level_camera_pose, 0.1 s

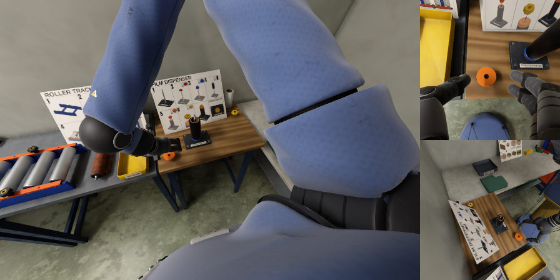R -203 513 387, -3 84 54, 97 -11 22, 74, tips 0 -49 176, 15 48 178, -15 47 178. Camera 624, 0 75 66, 100 0 0
R449628347497584554597489522074t500500500i500500500m500500500

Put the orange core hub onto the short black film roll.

R448633345498582557597488521073
